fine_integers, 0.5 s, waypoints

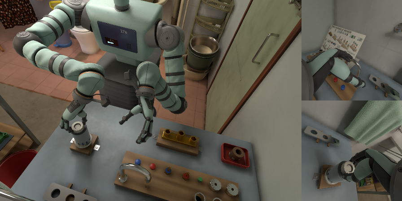R 540 35 142, 0 1 -100, 85 -52 0, 33, tips 12 16 104, 18 62 106, 3 61 105. L 530 241 224, 72 -39 -57, -47 -88 0, 74, tips 12 4 105, 18 -82 105, 3 -83 105. Base. Camera 788 354 689, -65 -15 -75, -32 94 9
53962,3450,14200,-27355,-15381,-85,3307,1217,1601,10441,1775,6236,10558,300,6100,10520,53047,24070,22405,25217,-6346,13140,7411,1229,424,10450,1799,-8242,10531,316,-8250,10547,0,0,0

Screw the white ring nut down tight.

53896,3436,14190,-23888,-20373,-36,4504,1202,928,10454,1793,7007,10562,300,6849,10529,53034,23997,22428,25221,-6364,13138,7390,1236,363,10453,1793,-8186,10533,318,-8269,10546,6,11,5
